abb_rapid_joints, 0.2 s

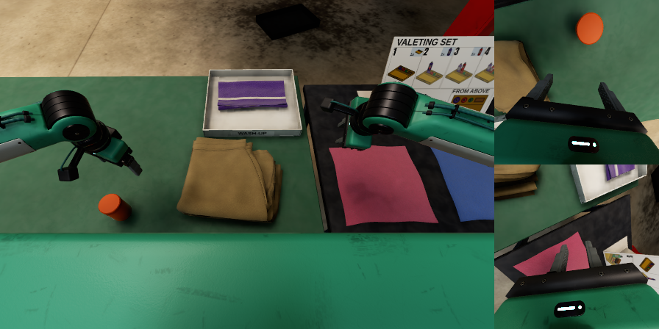R joints 57 61 -70 132 48 -85 -12, 501 -256 981, 43 -1 -90, 89 -16 42, 35. L joints 59 72 -75 131 67 -85 38, 423 336 950, 9 6 -99, 36 93 9, 92. Torso joints 705. Base. Head 0 60. Camera 121 0 1479, 49 0 -87, 0 -100 0
T_ROB_R: MoveAbsJ [56.9,60.5,-69.9,131.9,48.2,-84.7,-12.0], vmax, fine, tool0;
T_ROB_R: g_MoveTo 35.0;
T_ROB_L: MoveAbsJ [59.1,72.4,-75.3,131.1,67.1,-85.2,37.7], vmax, fine, tool0;
T_ROB_L: g_MoveTo 92.1;
Set_torso [704.9];
Set_base [0.0,0.0,0.0];
Set_head [0.0,60.2];

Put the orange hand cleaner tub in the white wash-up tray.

T_ROB_R: MoveAbsJ [56.5,62.6,-69.3,133.7,50.4,-85.0,-11.3], vmax, fine, tool0;
T_ROB_L: MoveAbsJ [56.2,79.1,-75.2,132.7,70.4,-81.1,38.9], vmax, fine, tool0;
Set_base [-0.1,0.1,0.0];
